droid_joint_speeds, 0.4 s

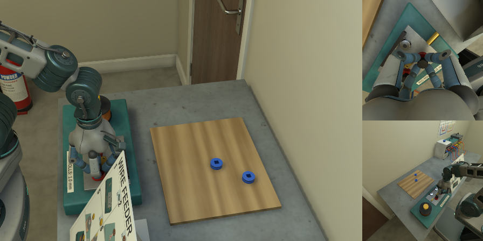R joints -67 81 -8 137 0 51 170, 362 94 95, 0 0 -100, -100 6 0, 22, tips 0 -20 157, 21 0 158, 0 21 158, -20 0 158. Torso joints 583. Base. Camera 397 -698 959, 17 72 -67, 98 -21 2

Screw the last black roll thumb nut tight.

[0.04, -0.08, -0.04, 0.04, 0.03, -0.01, -1.03, 0.80, 0.000, -0.016, 0.001, 0.012, 0.000, -0.002, 0.000, 0.012, -0.001, -0.017, 0.000, -0.001, 0.000, 0.000, 0.000, 0.000]
